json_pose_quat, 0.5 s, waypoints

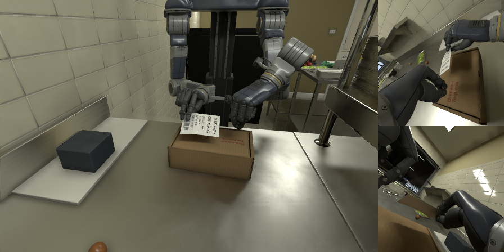R 564 -85 148, 84 -22 -50, 48 -13 87, 0, tips 15 40 124, 24 50 125, 6 51 125, -10 43 56, -22 42 50. L 569 76 141, 7 -12 -99, -52 85 -14, 0, tips 15 -39 124, 24 -50 126, 6 -51 125, -9 -41 66, -21 -39 59. Base. Camera 1100 17 404, -87 -15 -46, -17 99 0
{"right": {"position": [0.564, -0.085, 0.148], "rotation": [0.396, 0.686, 0.528, 0.305], "gripper": 0.000, "thumb": [0.015, 0.040, 0.124], "index": [0.024, 0.050, 0.125], "middle": [0.006, 0.051, 0.125], "ring": [-0.010, 0.043, 0.056], "little": [-0.022, 0.042, 0.050]}, "left": {"position": [0.569, 0.076, 0.141], "rotation": [0.017, -0.270, 0.960, -0.066], "gripper": 0.000, "thumb": [0.015, -0.039, 0.124], "index": [0.024, -0.050, 0.126], "middle": [0.006, -0.051, 0.125], "ring": [-0.009, -0.041, 0.066], "little": [-0.021, -0.039, 0.059]}, "base": [0.000, 0.000, 0.000]}

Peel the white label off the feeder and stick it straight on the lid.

{"right": {"position": [0.545, -0.076, 0.106], "rotation": [0.400, 0.695, 0.518, 0.298], "thumb": [0.016, 0.049, 0.121], "index": [0.023, 0.046, 0.123], "middle": [0.006, 0.046, 0.122], "ring": [-0.011, 0.042, 0.056], "little": [-0.021, 0.042, 0.051]}, "left": {"position": [0.569, 0.075, 0.140], "thumb": [0.016, -0.051, 0.121], "index": [0.022, -0.045, 0.123], "middle": [0.005, -0.045, 0.123], "ring": [-0.009, -0.041, 0.063], "little": [-0.020, -0.039, 0.056]}}
